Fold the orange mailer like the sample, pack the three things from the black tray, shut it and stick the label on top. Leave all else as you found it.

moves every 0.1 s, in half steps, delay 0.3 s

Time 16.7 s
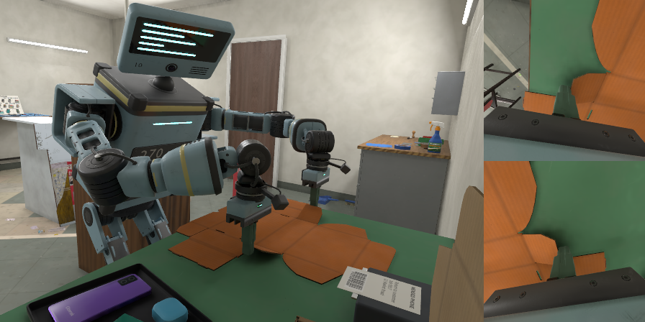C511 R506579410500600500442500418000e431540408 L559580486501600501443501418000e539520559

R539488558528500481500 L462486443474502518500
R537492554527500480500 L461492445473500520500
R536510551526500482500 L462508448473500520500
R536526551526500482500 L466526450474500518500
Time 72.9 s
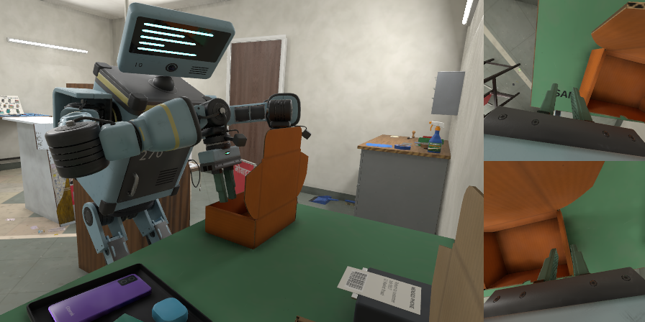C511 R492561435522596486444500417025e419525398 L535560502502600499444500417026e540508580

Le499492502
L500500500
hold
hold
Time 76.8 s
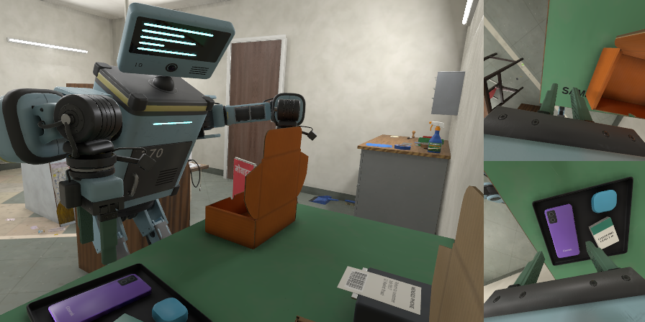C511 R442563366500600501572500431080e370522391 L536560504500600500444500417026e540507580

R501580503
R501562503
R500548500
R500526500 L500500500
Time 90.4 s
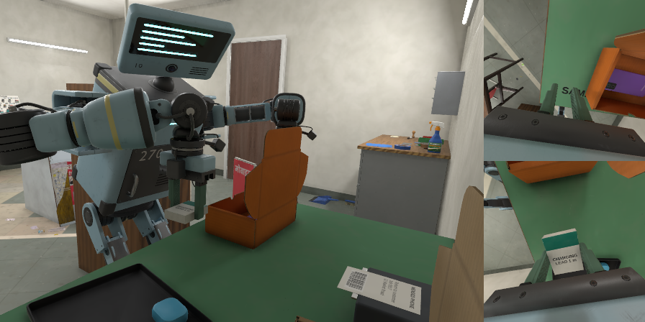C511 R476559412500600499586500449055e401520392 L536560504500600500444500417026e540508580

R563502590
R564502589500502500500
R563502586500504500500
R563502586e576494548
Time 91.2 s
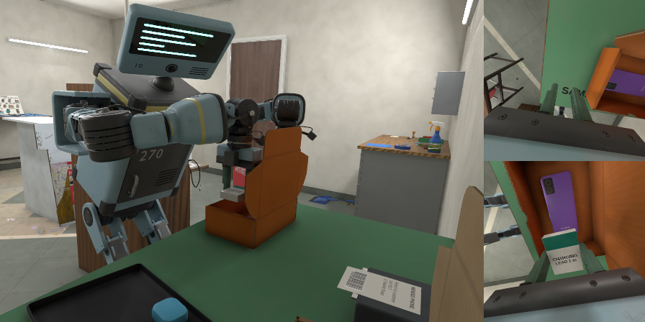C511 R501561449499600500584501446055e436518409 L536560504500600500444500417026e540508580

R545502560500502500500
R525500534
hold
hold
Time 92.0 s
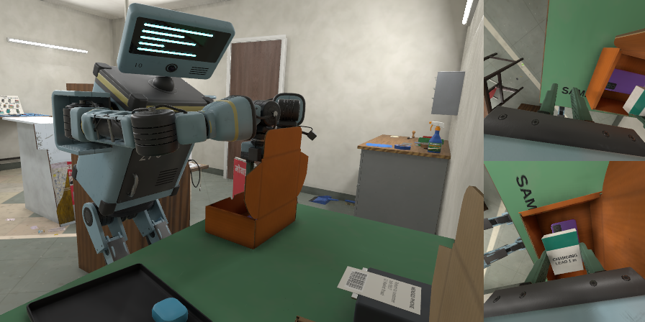C511 R514562466500600500582500443055e450518423 L536560504500600500444500417026e540508580

R501572498
R500558500
R500538500
R500520500
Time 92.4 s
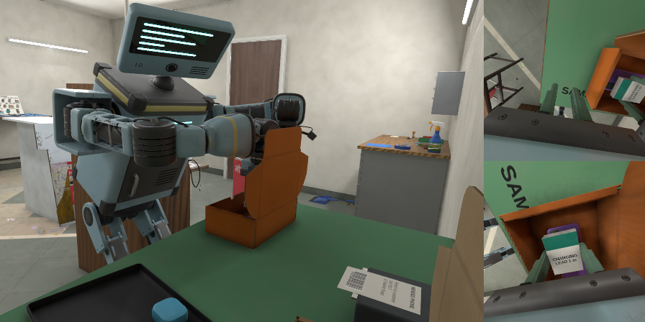C511 R514580466499600500583501444055e450527423 L536560504500600500444500417026e540508580

hold
hold
hold
R500500500500500500511
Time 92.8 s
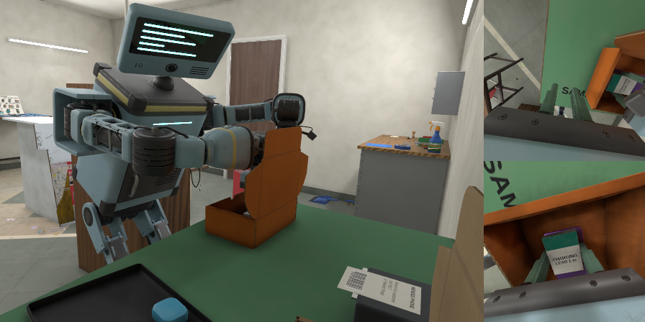C511 R514583466500600500583500444055e449530423 L536560504500600500444500417026e540508580

hold
hold
hold
R500478500
R500436500
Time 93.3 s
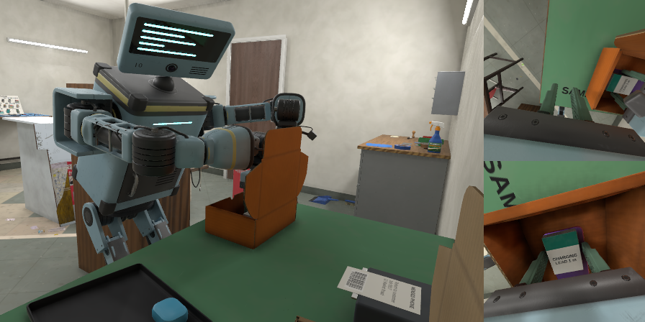C511 R514583466500600500583500444066e449530423 L536560504500600500444500417026e540508580

R497406496
R491396488e496442491
R475420466500502500500e478452473
R454456437500504500500
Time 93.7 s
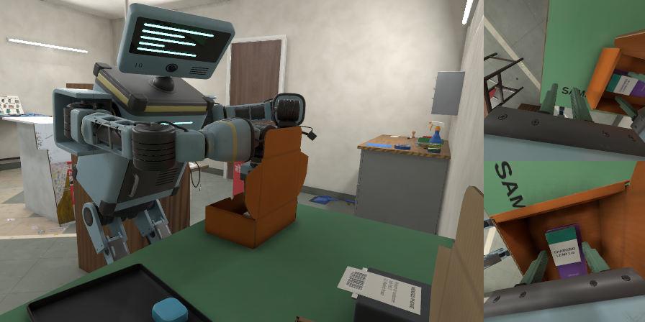C511 R513571466500600500583500443066e450524423 L536560504500600500444500417026e540508580

R441486416500506500500
R436496409500506500500
R436500411500506500500
R436500413e419500443
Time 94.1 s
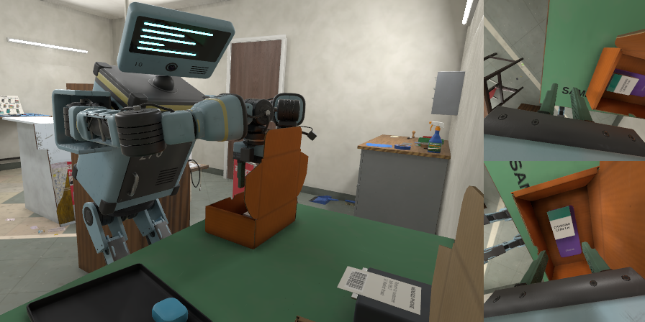C511 R505560453500600500581500441066e440518412 L536560504500600500444500417026e540507580

R435500410499504502500e416498450
R435498410499506502500e416500457
R437496410500506500500e415500463
R437502410501506503500e417504469
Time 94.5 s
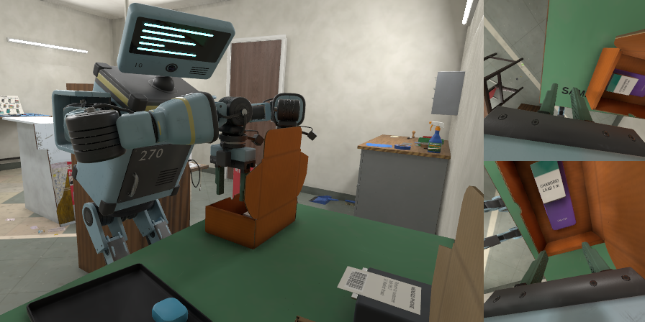C511 R490560434500600500579500438066e422519400 L536560504500600500444500417026e540508580

R446498407e422500476
R452500404500504500500e430500483
R462502398500506500500
R473504394499506502500
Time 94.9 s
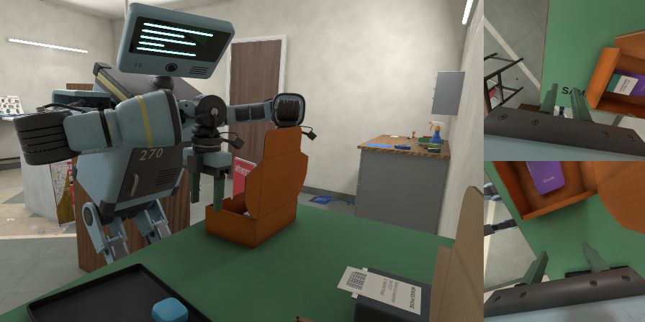C511 R476559411500600500576500435066e404519393 L536560504500600500444500417026e540507580

R484504391499506502500
R497504392498506499500
R506506392498506499500
R512506393
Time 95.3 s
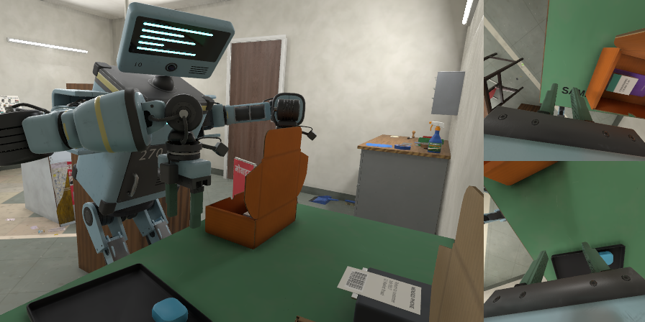C511 R470560388500600501573501432066e395520391 L536560504500600500444500417026e540507580

R515506397498504499500
R515504408498506499500e545486509
R511502433
R507500470
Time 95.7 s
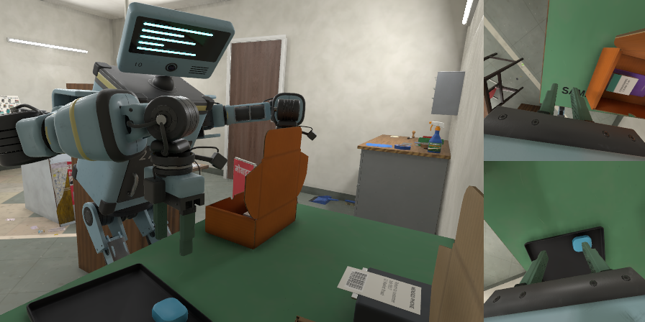C511 R472562365500600501570501429066e400520392 L536560504500600500444500417026e540507580

hold
hold
hold
R501540498500500500504
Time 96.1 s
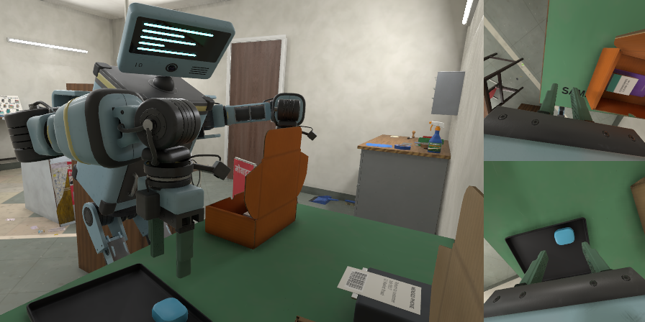C511 R473562359500600500570500428066e405518393 L536560504500600500444500417026e540507580

R499578497
R499590497500498500500
R500578500
R500562500
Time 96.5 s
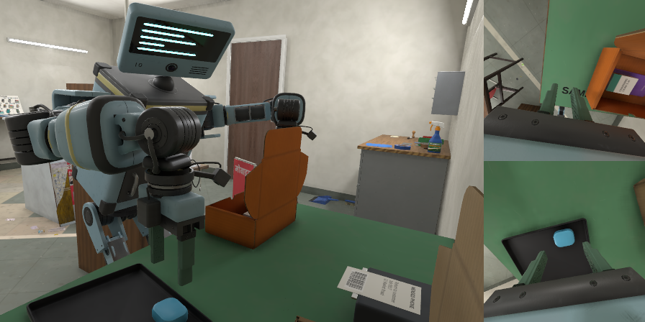C511 R473572358500600500570500428070e405522393 L536560504500600500444500417026e540507580

R500546500
R502524501
hold
R500500500
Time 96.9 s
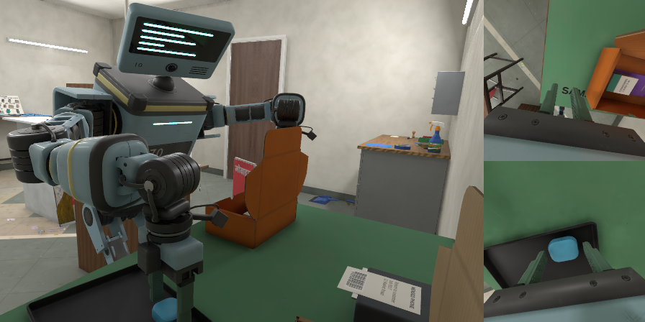C511 R473584358500600500570500429070e405528393 L536560504500600500444500417026e540507580

hold
R498500499500500500495
hold
R500500500500500500495
hold
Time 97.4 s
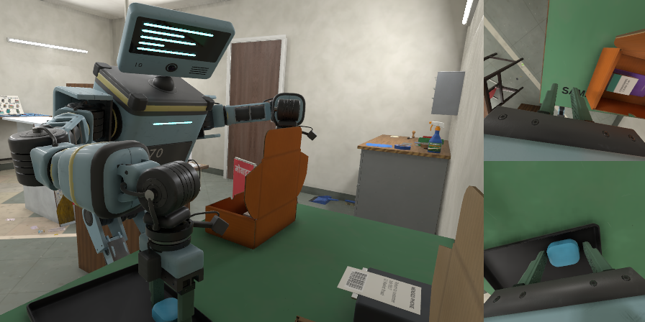C511 R474585358500600500570500429069e405529393 L536560504500600500444500417026e540507580

R500500500500500500495
hold
R500500500500500500495
hold
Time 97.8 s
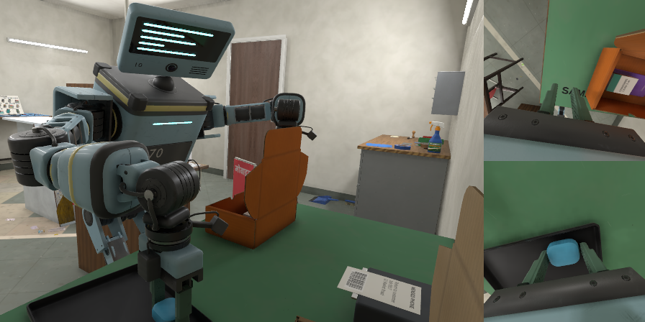C511 R473585358500600500570500429056e405529393 L536560504500600500444500417026e540507580

R500494500
R500472500
R500442500e497468496
R501416507500498500500
R498406517
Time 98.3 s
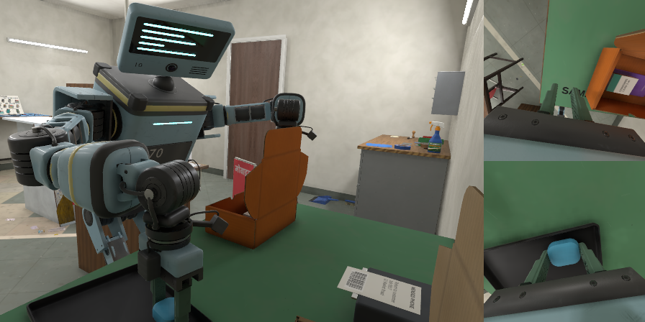C511 R473581358500600500570500429055e404528393 L536560504500600500444500417026e540507580

R495416543500496500500
R493434569502494501500
R488462589502494501500
R486486602502496501500
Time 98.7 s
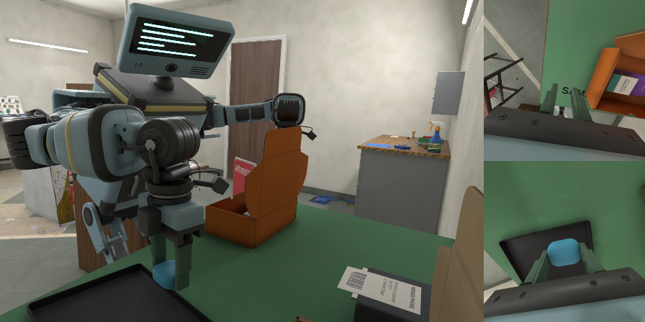C511 R473564363500600500572500430055e402520392 L536560504500600500444500417026e540507580

R490498608502496501500e475500496
R498502610502494501500e489498499
R507502609502494501500e506502501
R519502608502494501500e523502503
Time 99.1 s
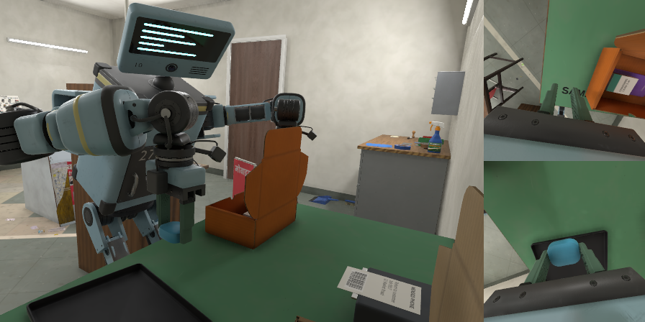C511 R471559384500600500574500433055e395519391 L536560504500600500444500417026e540508580

R530506605502494501500
R539504601500494500500
R548504596500494500500
R555504591501494498500
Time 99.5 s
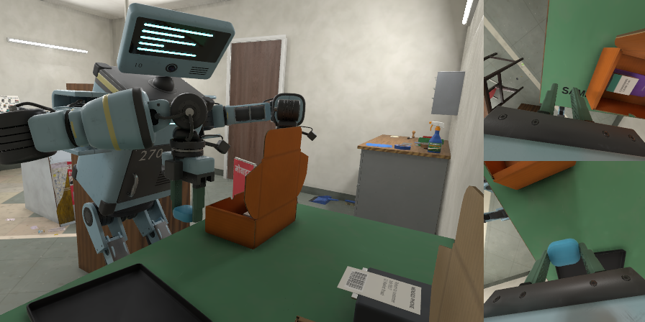C511 R475559410500600500578500437055e400519392 L536560504500600500444500417026e540508580

R561504590e581496530
R561504585502496501500e581492535
R561502585500494500500
R558502581500494500500
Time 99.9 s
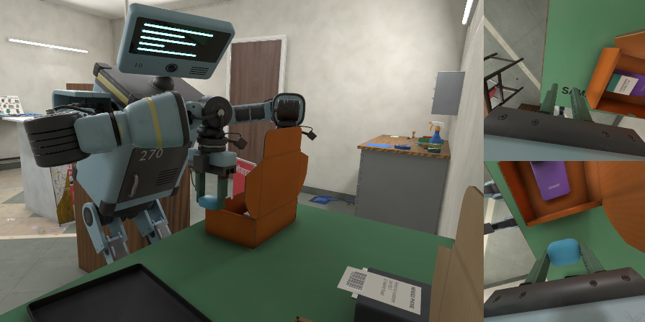C511 R486560428500600500580500439055e416520397 L536560504500600500444500417026e540508580

R554502572501496498500
R543504559501496498500
R525502534
hold
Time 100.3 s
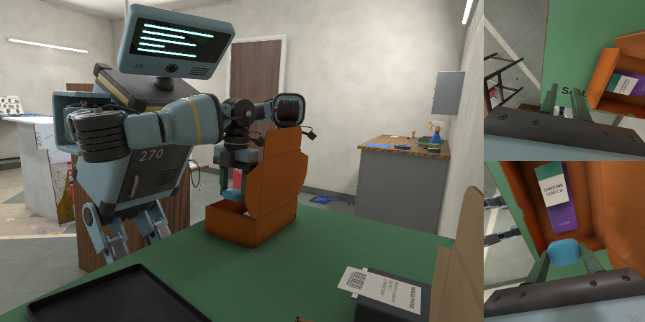C511 R499561445499600500582501443055e433519406 L536560504500600500444500417026e540508580

hold
hold
R497538501
R496576503
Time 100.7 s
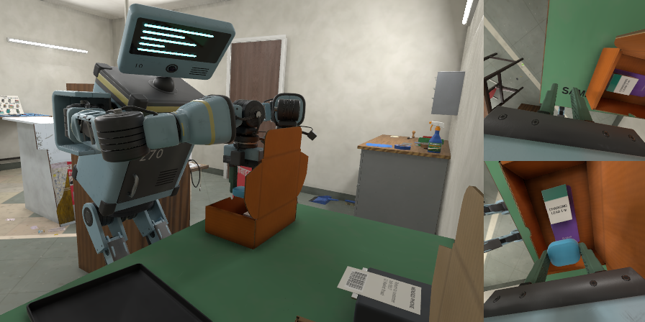C511 R502561449500600500583500444055e437519409 L536560504500600500444500417026e540508580

R497586501e494538499
R500572500
R500556500
R500542500
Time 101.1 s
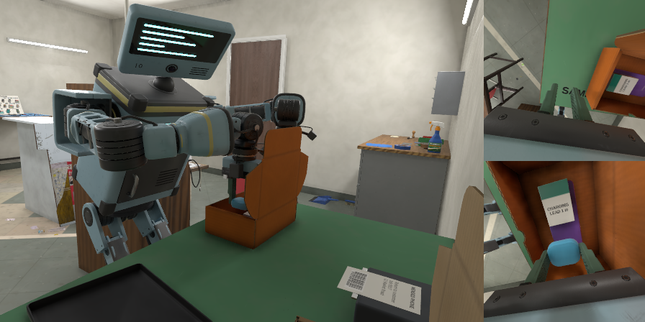C511 R501574450500600500583500444055e436526409 L536560504500600500444500417026e540508580

R499520497
R500506500
hold
hold
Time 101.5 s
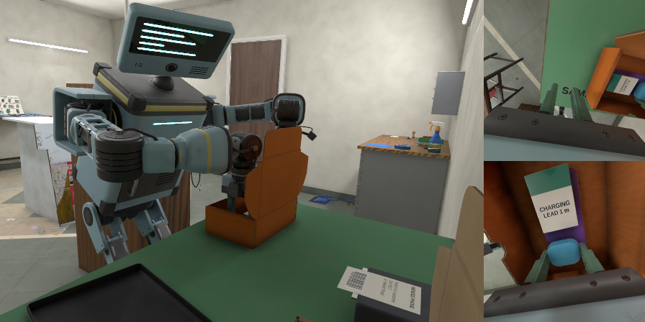C511 R501583450500600500583500444055e435530409 L536560504500600500444500417026e540507580

R500500500500500500511
hold
hold
hold
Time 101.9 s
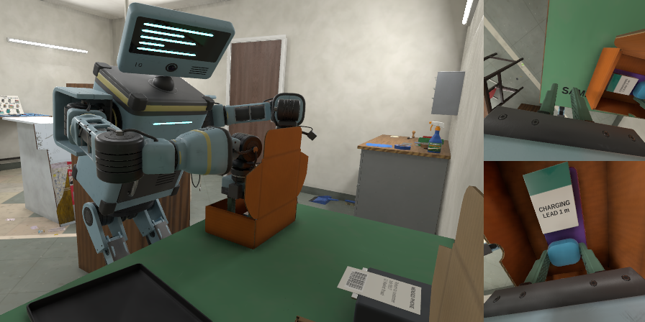C511 R501583450500600500583500444056e435530409 L536560504500600500444500417026e540507580

R500492500
R500458500
R500420500
R500398500
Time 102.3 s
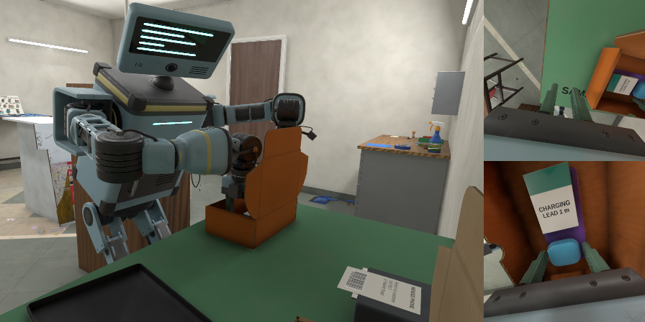C511 R501582450500600500583500444066e435530409 L536560504500600500444500417026e540507580

R500404500e506446501
R500442500
R500482500
hold
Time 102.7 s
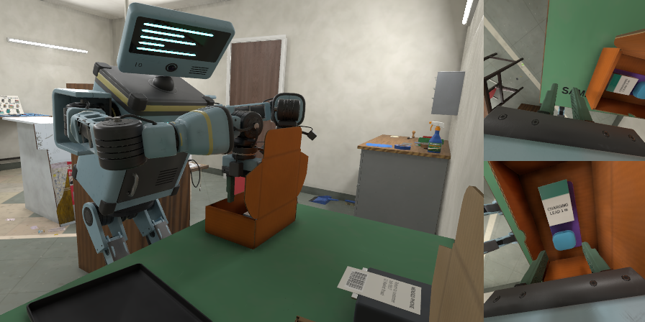C511 R501562450500600500583500444066e436520409 L536560504500600500444500417026e540508580

R500500500
R498500499500500500464 L500498500500498500540
R493500496504500497500 L498482495499484502540
R486500492506500497500 L498464487497470505540
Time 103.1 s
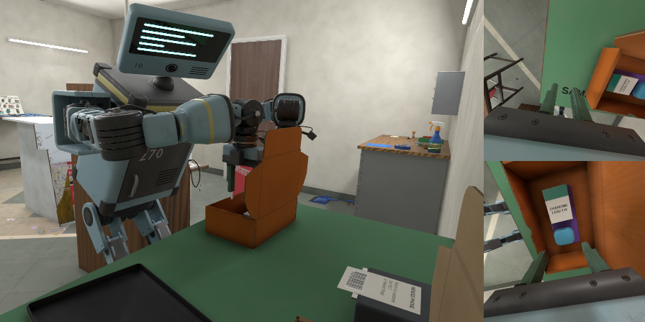C511 R501561450500600500583500444066e437519409 L536560504500600500444500417026e540508580

R482500488507500495500 L497458485497466505540
R482500488507500495500 L498460487497464505540
R483500489507500495500 L499462488497462505500
R484500491507500495500 L499462488497462505500
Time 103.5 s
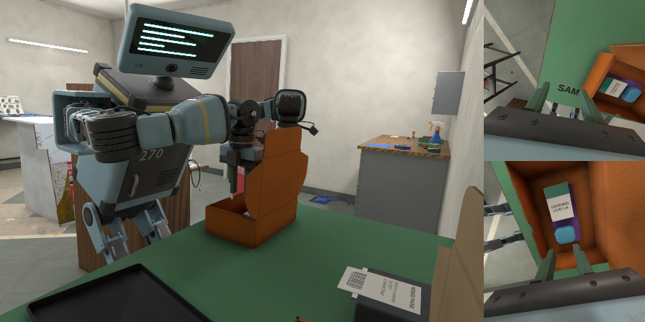C511 R499561448503600504583500444030e432520406 L536554502498600498460497408070e539505579

R482500491507500495500 L502462488497464505500e496478495
R483502489509500496500 L503464486496464507500e496480495
R483502489509500496500 L507468483496462507500e496482495
R482504491507500495500 L510470481497462505500
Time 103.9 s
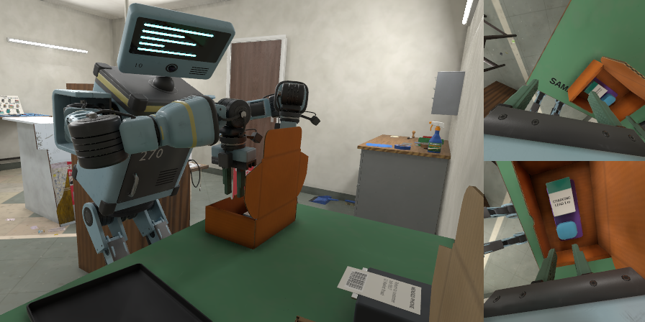C511 R494560446507599510583500444030e426522402 L536544499494600494491494401096e539501578

R482502491507500495500 L512468477497464505500
R483502489507500495500 L514468474495464504500
R483502489507500495500 L519472469495462504500
R483502489507500495500 L520474467497462505500
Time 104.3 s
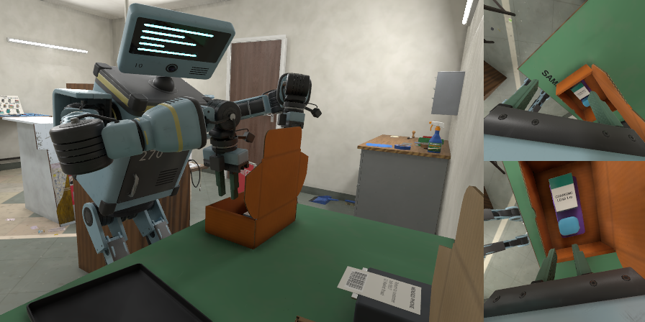C511 R491561444511598516583500444030e419524398 L538538495492599490517492402096e538498575

R484506491506500497500 L522474464497462505500
R488510493 L526474460497464505500
R491512495 L528478456495464504500
R494514494 L531480455495462504500
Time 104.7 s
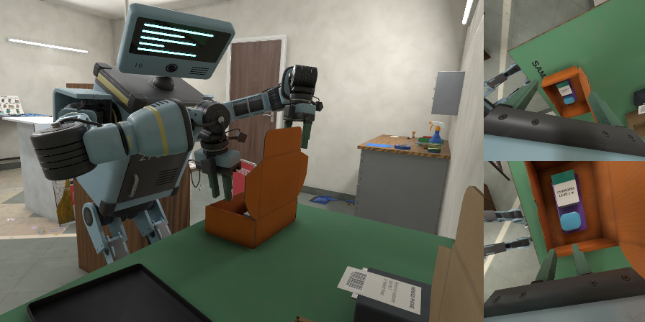C511 R488562441514597521583500444030e413527396 L542532488492599485545490411096e537495570

R493514496 L534484454495462504500
R493514496 L535488453497464505500
R494512494501500498500 L535494455497466505500
R494512494 L534498462495470504500
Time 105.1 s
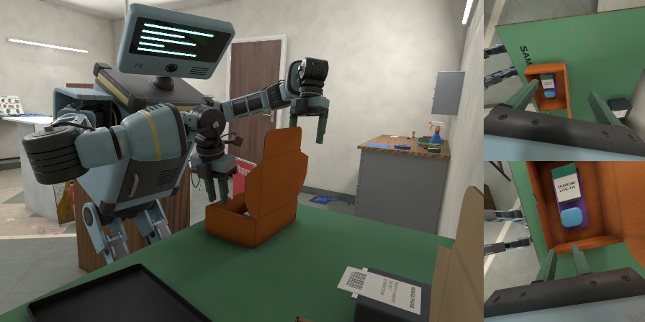C511 R486565440514597521583500444030e410528395 L549528478493598480568490428096e535493561

R495516497 L523500478497482501500
R497518501
R499512502
L500500500500500500500
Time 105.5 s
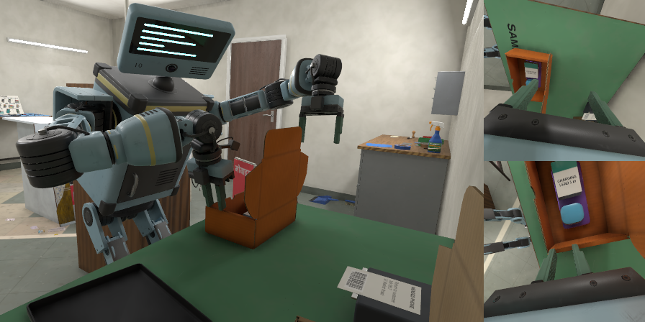C511 R484568439515596522583500444030e408530394 L556527470494597477582492443096e533493552

hold
hold
L480504469
L458508439e480494453
L446510423
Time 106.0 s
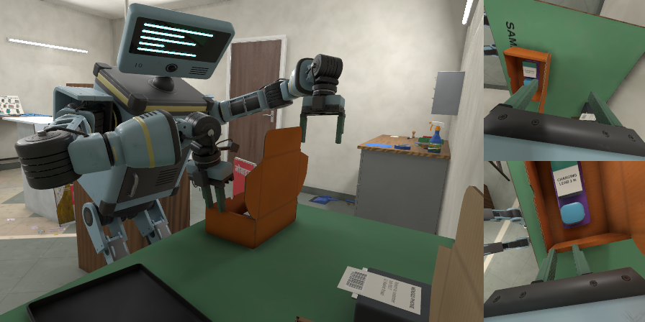C511 R485568439515596522583499444030e408530394 L556527470494597477582491444096e533493552

L448508424
L451512426
L452512429
L455512435
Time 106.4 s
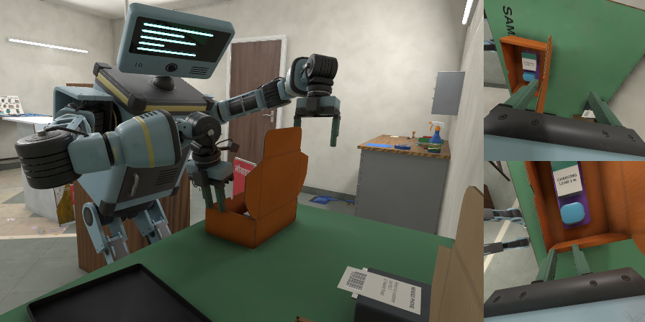C511 R484568439516596522583499444030e408530394 L547528457494597477582492444096e527492540

L465512447498500499500
L485514469495500493500
L499514490491500486500
L492504507487500482500
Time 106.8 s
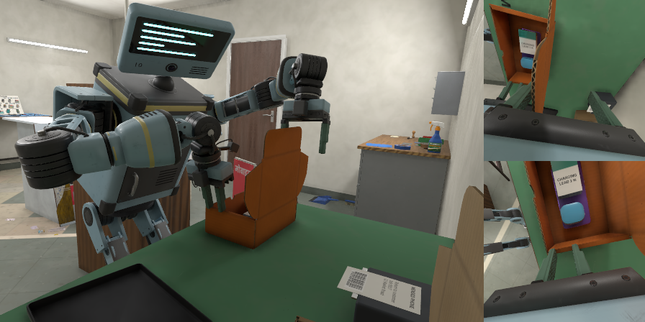C511 R484568439515596522583499444030e408530394 L537531442494597477582492444096e519494527

L477496517483500477500
L476494519480500473500
L483494514480500473500e516470550
L491502509485500481500
